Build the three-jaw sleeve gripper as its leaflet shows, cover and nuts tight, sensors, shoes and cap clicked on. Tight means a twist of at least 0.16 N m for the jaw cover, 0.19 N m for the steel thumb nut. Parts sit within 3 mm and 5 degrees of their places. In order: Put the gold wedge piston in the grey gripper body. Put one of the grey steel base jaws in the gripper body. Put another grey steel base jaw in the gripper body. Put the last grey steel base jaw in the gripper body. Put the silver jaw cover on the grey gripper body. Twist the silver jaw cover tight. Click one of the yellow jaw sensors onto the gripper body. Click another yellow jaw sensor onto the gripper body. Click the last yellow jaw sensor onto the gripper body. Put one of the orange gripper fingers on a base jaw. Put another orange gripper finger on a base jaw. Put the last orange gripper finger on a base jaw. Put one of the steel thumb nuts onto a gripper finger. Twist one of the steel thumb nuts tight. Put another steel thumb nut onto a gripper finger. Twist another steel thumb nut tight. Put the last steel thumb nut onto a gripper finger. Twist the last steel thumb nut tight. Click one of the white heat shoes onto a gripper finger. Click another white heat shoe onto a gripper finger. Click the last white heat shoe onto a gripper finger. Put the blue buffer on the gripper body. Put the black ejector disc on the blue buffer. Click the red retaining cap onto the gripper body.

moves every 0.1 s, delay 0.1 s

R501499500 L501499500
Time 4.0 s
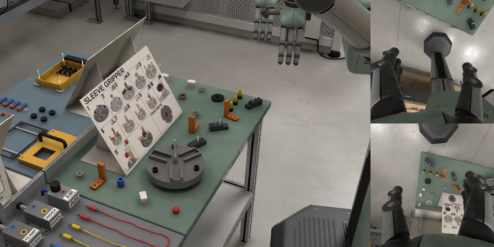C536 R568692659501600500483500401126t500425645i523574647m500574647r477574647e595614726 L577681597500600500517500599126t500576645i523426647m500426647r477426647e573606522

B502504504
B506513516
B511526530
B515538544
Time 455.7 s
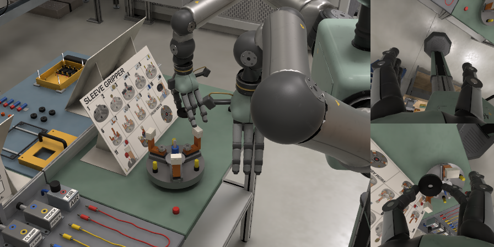C536 R496731581503600497559496419046t500463645i523579645m500527646r477584643e550634623 L530671463500600500507500600126t500576645i523426647m500426647r477426647e533596388

R488513457499491501500
R492515472500495500500
R497513487500497500500
R500508497
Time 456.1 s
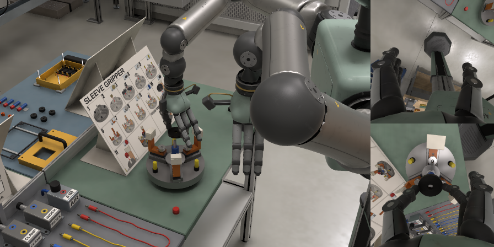C536 R490736562504600497569496428046t500463645i523579645m500527646r477584643e535636611 L530671463500600500507500600126t500576645i523426647m500426647r477426647e533596388

R502503500
hold
R501499500
hold
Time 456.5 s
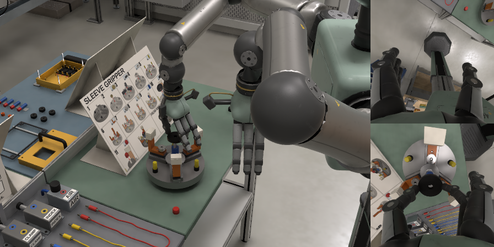C536 R490739561503600497570496429046t500463645i523579645m500527646r477584643e534637611 L530671463500600500507500600126t500576645i523426647m500426647r477426647e533596388

hold
hold
R502500500
hold
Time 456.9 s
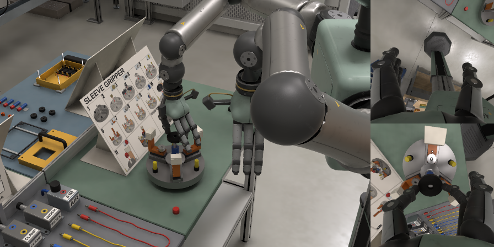C536 R489739561503600497570496429046t500463645i523579645m500527646r477584643e534637611 L530671463500600500507500600126t500576645i523426647m500426647r477426647e533596388

hold
hold
R501499500
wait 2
R501501500501500501500
R500502500501500502500
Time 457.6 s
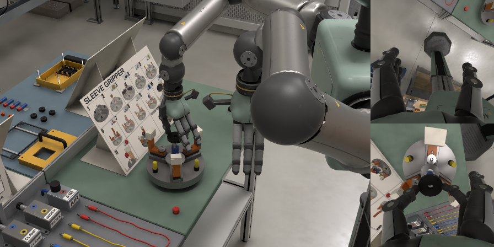C536 R490739562503600497570496429046t500463645i523579645m500527646r477584643e534637611 L530671463500600500507500600126t500576645i523426647m500426647r477426647e533596388

R500503500501500501500
R501504500
R501504499
R501504499
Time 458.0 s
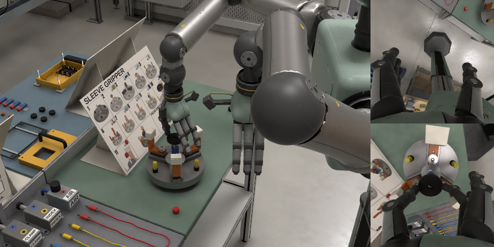C536 R489741562502600498570497428046t500463645i523579645m500527646r477584643e534638611 L530671463500600500507500600126t500576645i523426647m500426647r477426647e533596388

hold
hold
hold
R501505500
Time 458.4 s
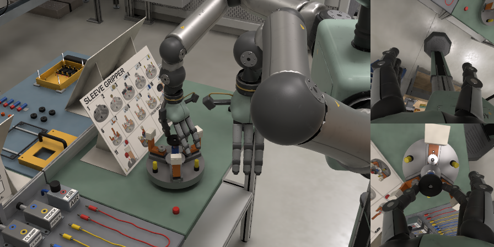C536 R489742562502600498570497428046t500464645i523579645m500527646r477584643e534639610 L530671463500600500507500600126t500576645i523426647m500426647r477426647e533596388

R501510500e496502496
R501511500
R501508500
R502506500
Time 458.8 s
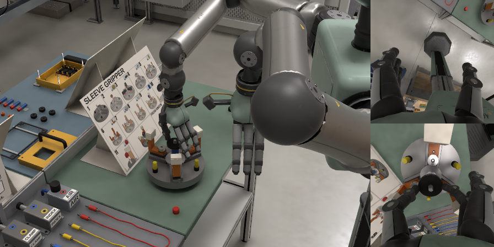C536 R489746562502600498570497428046t500464645i523579645m500527646r477584643e533639610 L530671463500600500507500600126t500576645i523426647m500426647r477426647e533596388

R502504500
hold
hold
hold
R501499500500501500500t500505499m500493498r500503499
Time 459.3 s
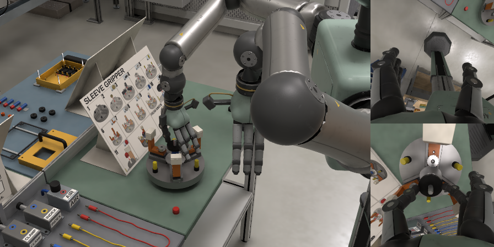C536 R489748562502600498570497428046t500464645i523579645m500527646r477584643e532641609 L530671463500600500507500600126t500576645i523426647m500426647r477426647e533596388

Rt500501500m500499500r500501500
Rt500499500m500501500
R501498500t500499500r500498501
R501497500500499500500t500499500
